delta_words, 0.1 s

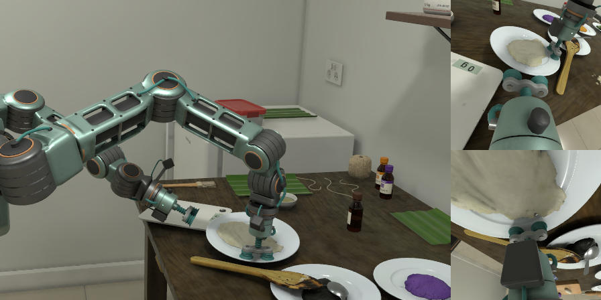R 99 617 1283, -6 100 2, 100 6 5, 0. L -50 573 1398, 89 43 -13, -15 1 -99, 40. Camera 641, 1 27 96, 100 -4 0

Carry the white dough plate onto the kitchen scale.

R left 2 up 17 away 5 tipaway 2 ccw 9 tipright 2 L right 1 down 1
